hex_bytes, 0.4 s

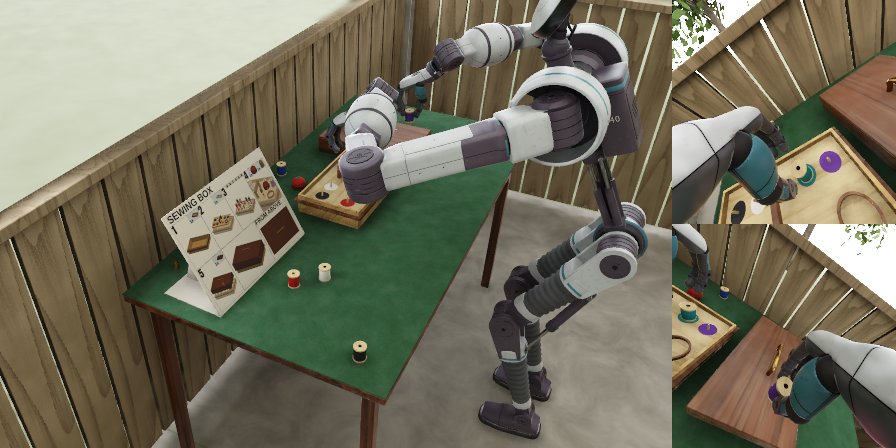R 272 989 2087, 1 100 -1, -89 1 46, 24, tips 22 34 153, 30 81 155, 6 76 154. L 46 1018 1866, 0 100 0, 89 0 -45, 50, tips 21 -23 154, 30 -93 155, 6 -93 154. Base. Camera 1158, 0 58 81, 100 -1 0

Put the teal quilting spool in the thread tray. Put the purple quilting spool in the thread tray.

A8D9268057F87F5802EDC80080080080080080080080080040692B6EA80080080082B7FC8238008017DC7FC8007E9801800800800
